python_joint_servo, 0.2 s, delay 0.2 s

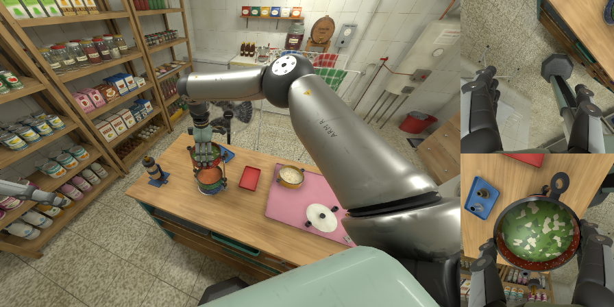R joints 109 2 -123 62 -70 30 -16, 643 -54 267, 0 -1 -100, -97 25 0, 126, tips 0 -77 144, 23 73 147, 0 77 145, -23 73 147. L joints -2 134 17 124 -70 42 -131, 392 371 447, 0 0 -100, 0 -100 0, 126, tips 0 76 145, 23 -74 147, 0 -74 147, -23 -74 147. Torso joints 887. Base. Head -16 45. Camera 134 -21 756, 68 -20 -71, -28 -96 0
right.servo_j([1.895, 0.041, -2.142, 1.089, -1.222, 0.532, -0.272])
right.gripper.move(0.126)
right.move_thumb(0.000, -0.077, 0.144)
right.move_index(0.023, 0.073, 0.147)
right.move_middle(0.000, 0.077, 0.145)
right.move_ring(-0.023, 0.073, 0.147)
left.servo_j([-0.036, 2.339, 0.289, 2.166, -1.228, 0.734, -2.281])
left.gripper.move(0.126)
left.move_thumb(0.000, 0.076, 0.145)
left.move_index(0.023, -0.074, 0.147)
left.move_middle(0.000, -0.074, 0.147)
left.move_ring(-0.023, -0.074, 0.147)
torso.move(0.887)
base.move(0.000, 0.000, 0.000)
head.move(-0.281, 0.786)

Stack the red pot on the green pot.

right.servo_j([1.884, 0.042, -2.143, 1.088, -1.215, 0.524, -0.270])
right.gripper.move(0.122)
right.move_thumb(0.000, -0.043, 0.152)
right.move_index(0.023, 0.057, 0.151)
right.move_middle(0.000, 0.058, 0.151)
right.move_ring(-0.023, 0.060, 0.151)
head.move(-0.280, 0.786)
